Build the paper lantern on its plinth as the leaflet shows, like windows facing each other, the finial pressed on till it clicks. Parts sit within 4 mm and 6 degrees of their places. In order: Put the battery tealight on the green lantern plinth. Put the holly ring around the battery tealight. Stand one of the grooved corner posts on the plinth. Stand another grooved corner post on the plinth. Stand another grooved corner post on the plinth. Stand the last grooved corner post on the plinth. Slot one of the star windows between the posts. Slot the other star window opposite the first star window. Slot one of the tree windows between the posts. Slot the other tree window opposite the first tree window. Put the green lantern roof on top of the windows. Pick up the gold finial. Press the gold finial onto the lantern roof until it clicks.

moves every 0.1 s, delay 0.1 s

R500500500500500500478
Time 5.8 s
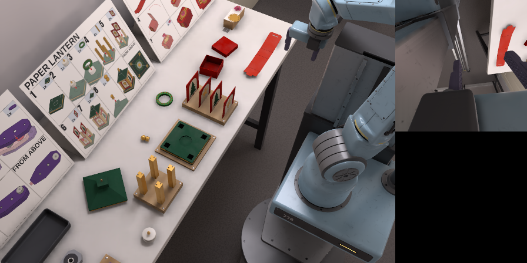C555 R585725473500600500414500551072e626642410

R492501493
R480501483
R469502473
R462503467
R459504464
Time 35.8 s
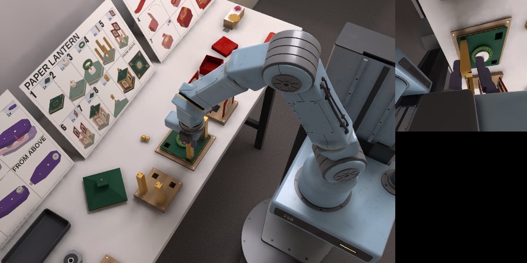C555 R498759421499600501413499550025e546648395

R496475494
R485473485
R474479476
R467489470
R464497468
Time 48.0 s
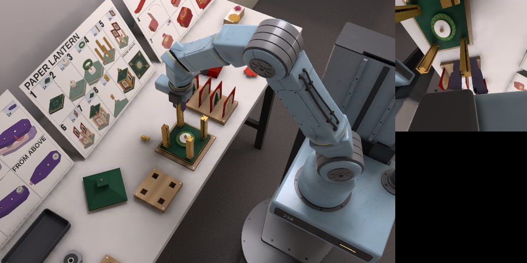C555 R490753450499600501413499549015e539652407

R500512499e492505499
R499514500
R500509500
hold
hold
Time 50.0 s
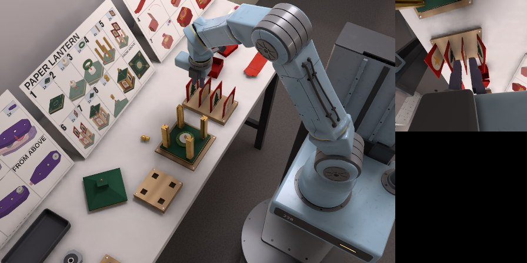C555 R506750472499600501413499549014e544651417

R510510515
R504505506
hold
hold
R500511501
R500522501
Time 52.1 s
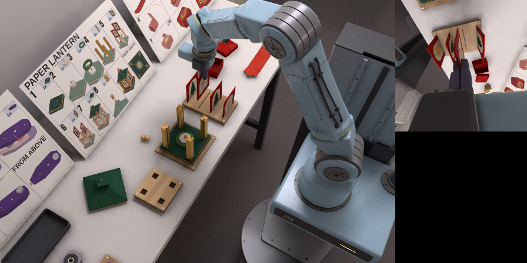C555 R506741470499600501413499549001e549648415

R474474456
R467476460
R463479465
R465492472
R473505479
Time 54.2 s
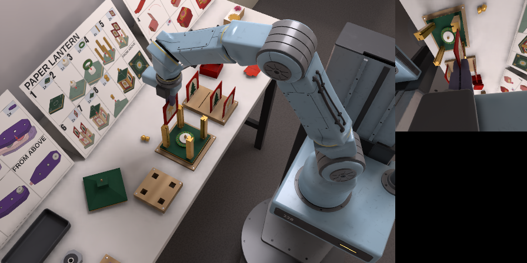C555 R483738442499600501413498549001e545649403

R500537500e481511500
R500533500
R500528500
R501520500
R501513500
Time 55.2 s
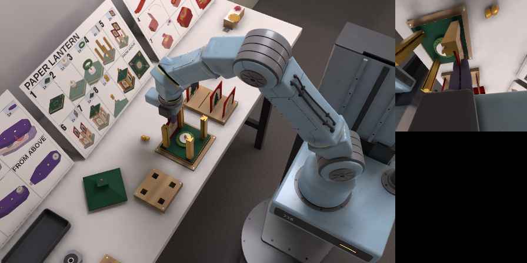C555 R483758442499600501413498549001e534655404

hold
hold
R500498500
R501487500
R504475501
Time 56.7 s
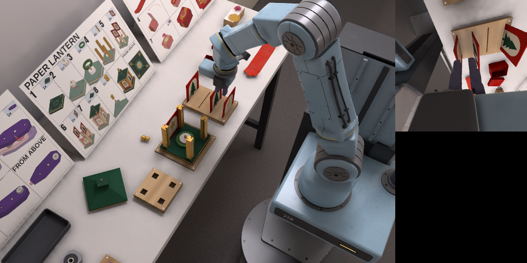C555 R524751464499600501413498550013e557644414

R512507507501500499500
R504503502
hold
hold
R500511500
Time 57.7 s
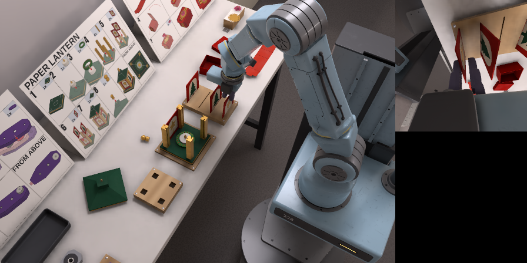C555 R528763466500600502413499550013e552648420

hold
R500499500500500500487
hold
hold
hold
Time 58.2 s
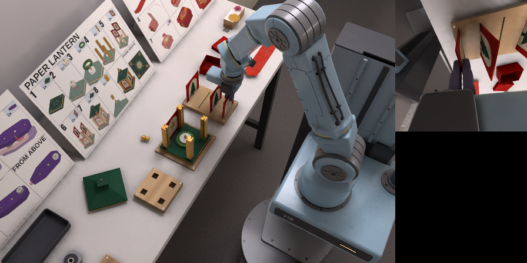C555 R528762467500600502413499549002e551648421

hold
hold
R501498499
R500487498
R499474494
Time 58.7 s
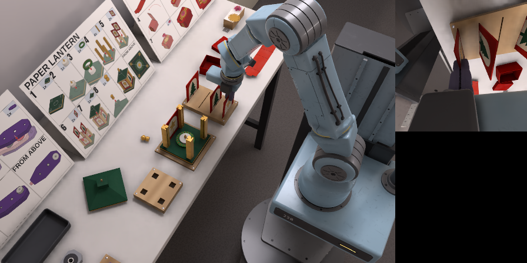C555 R527762467499600502413498550001e552648421

R496466480
R491465468
R487466460
R484468459
R480469461
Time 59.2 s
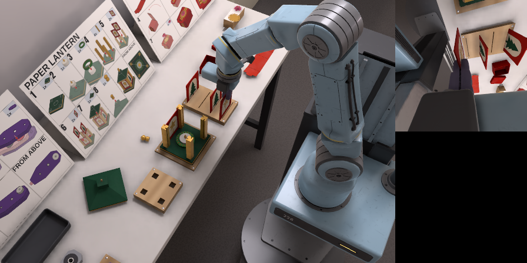C555 R523744452499600502413499550001e565640408

R475469464
R469469468
R467473472
R470486476499500500500
R476500481
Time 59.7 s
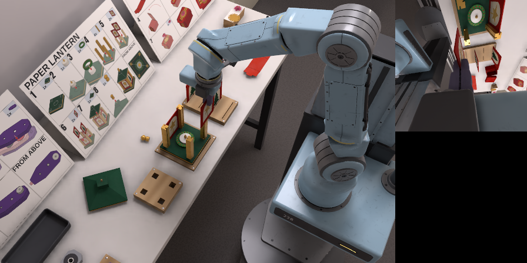C555 R507728434499600501413499550001e572638401

R485510490
R495513497
R500508500
hold
hold
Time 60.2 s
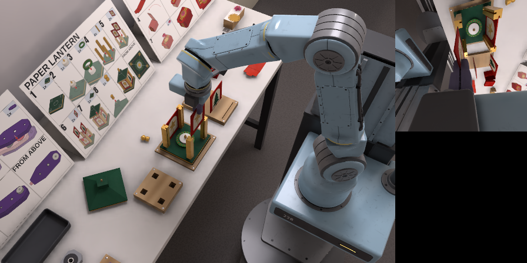C555 R502732430499600501413499550001e566640400

R500503500
R500506500
R500507500
R500506500
R500504500
hold
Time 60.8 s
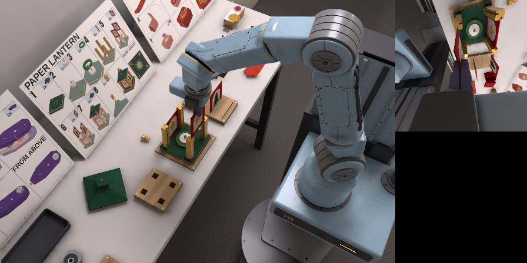C555 R502734430499600501413499550001e564640400

hold
hold
R500513500
R500527500
R500535500
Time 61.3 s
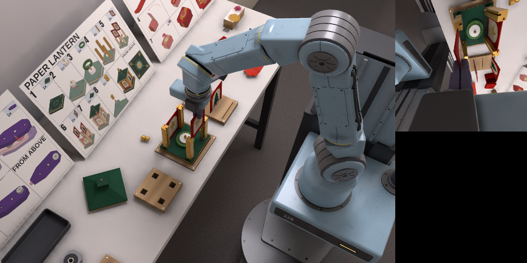C555 R502739430499600501413499550001e563640400

R500536500
R500533500
R500528500
R501520501e485507499
R501513500
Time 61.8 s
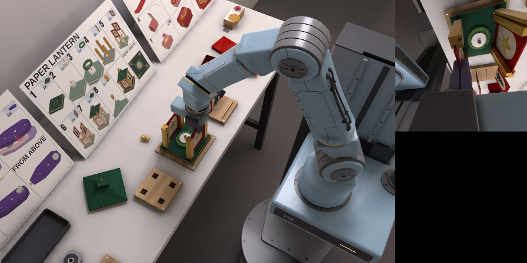C555 R502756431499600501413499550001e551645401

R500506500
hold
R500501500
hold
R500501500500500500510
R500501500500500500507
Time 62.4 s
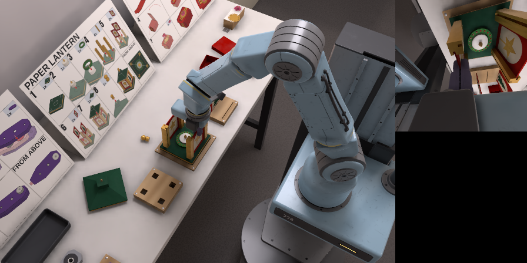C555 R502758430499600501413499550001e548646400

hold
hold
R500498500
R501488500
R502477502
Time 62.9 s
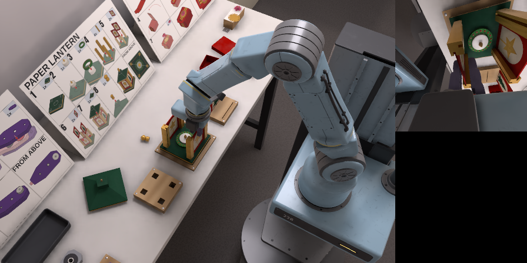C555 R502758430499600501413499550013e548647400

R506472513
R510476527
R513487539
R515500545
R516507548
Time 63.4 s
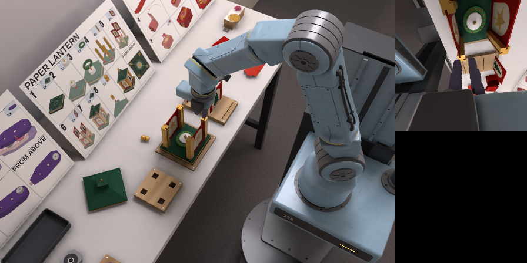C555 R507747441499600501413499550013e556643404

R516508548
R515508546
R515510544
R512511535
R508511523
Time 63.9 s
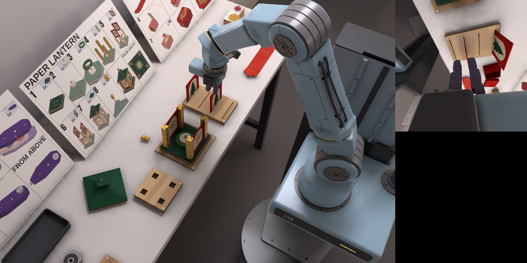C555 R516751466500600501413499550013e552647416

R504507511
hold
R500500500
hold
R500502500
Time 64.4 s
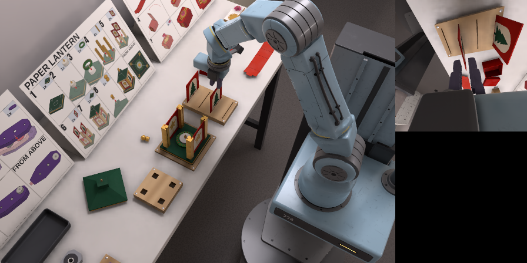C555 R518754472500600501413499549013e550648420

R499511500
R499521500
R498521500
R498514501500500500487
hold
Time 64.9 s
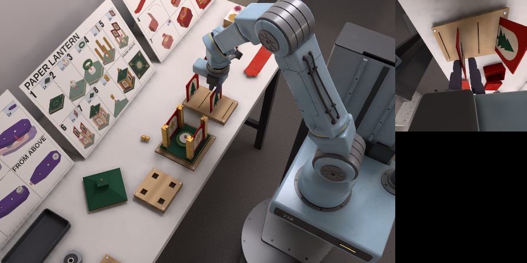C555 R517761472500600501413499550013e546651423

R500502500
hold
hold
hold
R499498500
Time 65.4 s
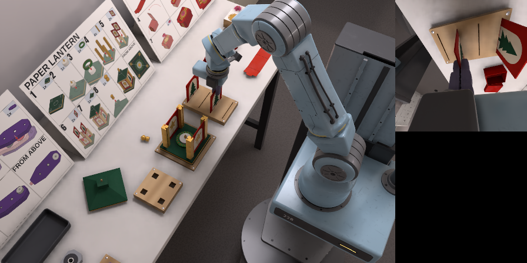C555 R517762473500600501413500550001e545652424

R498486499
R496472496501502501500
R491466489501515502500
R488468483500529500500
R484469478499538499500
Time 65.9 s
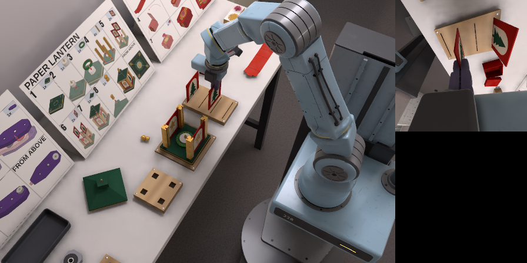C555 R516753470499600502418498558001e550648418

R482469474499543500500e504493469
R482468473500545500500
R481467472500544500500
R482470473500545500500
R483474475499545500500
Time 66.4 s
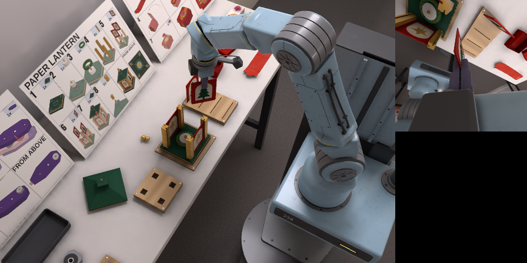C555 R506735457499600502483498599001e553644403

R484484478499541499500
R487497482500532499500
R492507488500520500500
R497513495500509500500
R500511500499503500500
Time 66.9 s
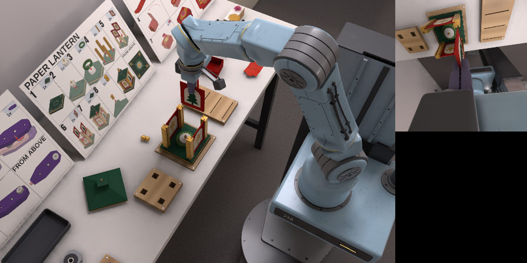C555 R498729446499600502547499588001e552645393

hold
hold
hold
R499502500
R500505500501501500500
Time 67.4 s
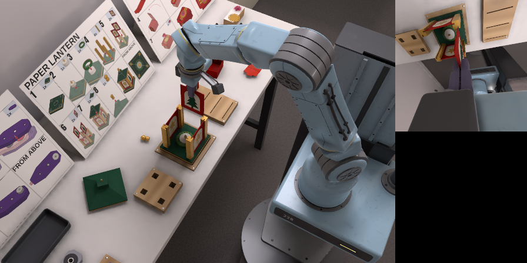C555 R498732446499600501549500587001e550645393

R500507500
R500506500
hold
R500501501
hold
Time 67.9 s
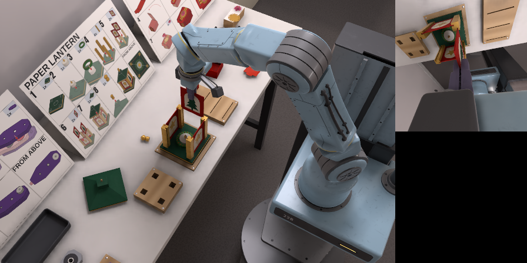C555 R498734446499600502550499587001e549646393

hold
R500513499
R500527499
R500535500e479512500
R500537500e478513501
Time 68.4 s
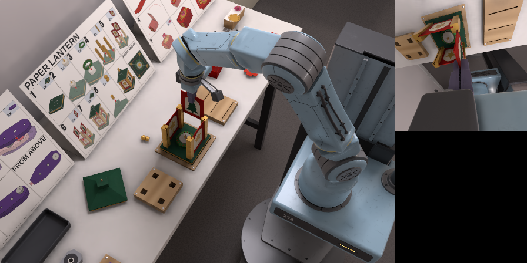C555 R498740446499600502550499587001e546648393

R500533500e480512503
R500527500e484510503
R500520500e488508503
R500514500e492506502
Re496503501
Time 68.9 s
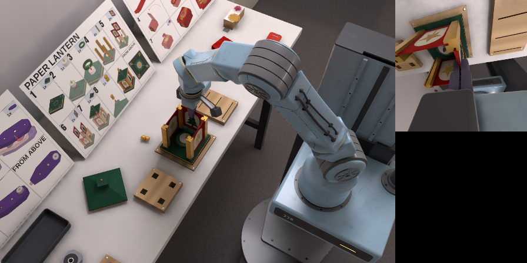C555 R498755446499600502550499587001e536654395

R500501500
R500501500
hold
R500501500500500500510
R500501500500500500507
hold
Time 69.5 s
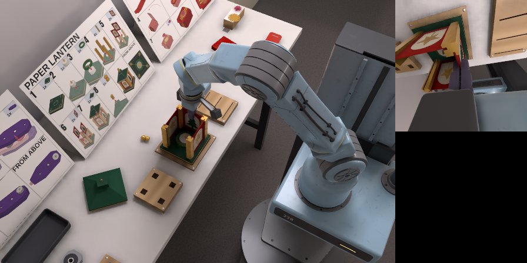C555 R498758446499600502550499587001e535654395

hold
R500497499
R499487498
R499476500500497500500
R500473510500486500500
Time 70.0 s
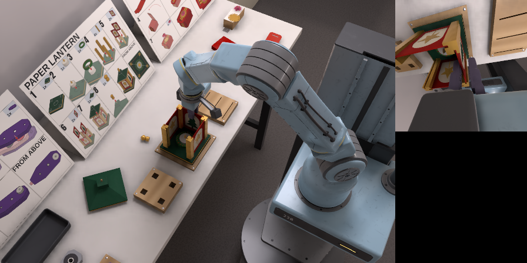C555 R498756446499600502550499587013e536653394

R500477522500474500500
R500487528500465500500
R500497529500459500500
R500503533500457500500
R501506537500457500500
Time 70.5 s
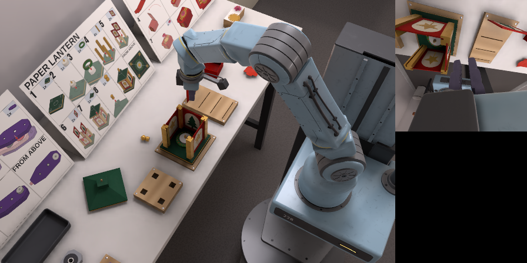C555 R498746456499600502501498600013e542650404

R501507538500457500500
R501508536500457500500
R500508532500457500500
R500507527500460501500
R500509522500474501500
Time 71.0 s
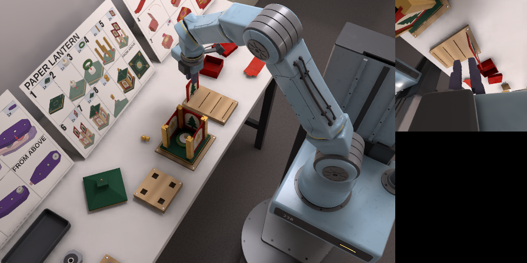C555 R499750476500600501428499570013e541654422

R501510519500489500500
R500507511500496500500
hold
hold
R500500500
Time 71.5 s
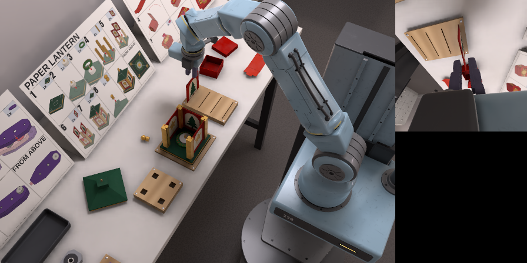C555 R499754483500600501413499549013e540657429

R500502500
R500512500
R499521500e489509502
R498520501e489509503
R497514501501500500487
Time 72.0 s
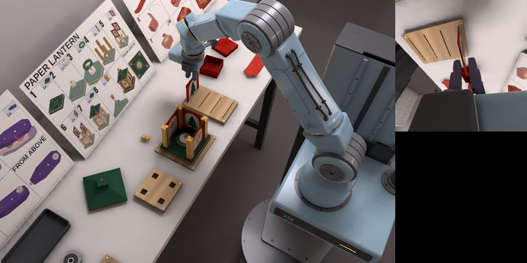C555 R499759484500600501413499549013e538659430

R499507501
R499502500500500500500
hold
R499500500
hold
